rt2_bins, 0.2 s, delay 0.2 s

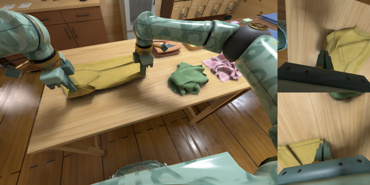R 571 -105 39, -2 1 -100, -99 -11 2, 3. L 489 195 90, 2 0 -100, 99 12 2, 3. Base. Head -11 56. Camera 205 -13 410, 55 -11 -83, -19 -98 0

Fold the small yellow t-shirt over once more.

0 133 128 131 128 130 128 255 145 130 134 128 125 128 255 128 128 128 128 128
